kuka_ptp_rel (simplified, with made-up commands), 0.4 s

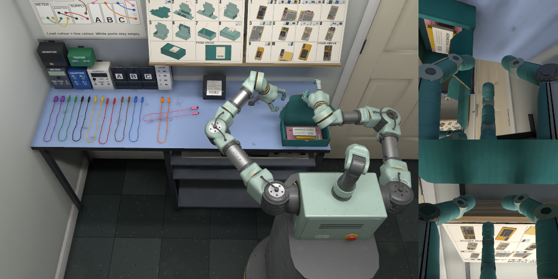R joints 86 14 -77 117 69 -136 73, 602 -12 1076, 95 -3 -31, 18 86 47, 40, tips 0 -28 147, 24 14 147, -24 14 146. L joints 86 38 -71 83 -108 89 67, 616 138 968, 21 -51 -83, 68 69 -25, 40, tips 0 28 147, 25 -14 147, -24 -14 147. Torso joints 283. Base. Camera -610 436 2421, 57 1 -82, 0 -100 -1

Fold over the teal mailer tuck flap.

R: PTP_REL {A1 -1.69, A2 -0.25, A3 -1.11, A4 0.07, A5 -2.59, A6 0.27, A7 0.47}
L: PTP_REL {A1 -0.12, A2 -0.04, A3 0.16, A4 0.02, A5 -0.17, A6 0.09, A7 0.00}
L: GRIP(40.3)
